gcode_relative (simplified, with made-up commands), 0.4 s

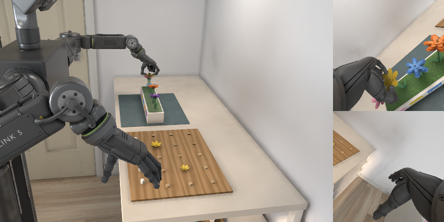R 360 -439 286, 0 0 -100, 100 0 0, 81, tips 13 -10 103, 18 89 104, 3 90 105, -11 90 102, -24 88 86. L 435 594 155, 0 0 -100, -100 -9 0, 21, tips 14 -16 90, 14 -62 92, 5 -37 56, -8 -34 50, -18 -34 45. Base. Camera 376 -924 661, 9 90 -42, 100 -8 4

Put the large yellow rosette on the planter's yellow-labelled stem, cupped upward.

T2 G91 G1 X0.0 Y-0.3 Z-7.7 A0.0 B0.0 C0.0 S5.8
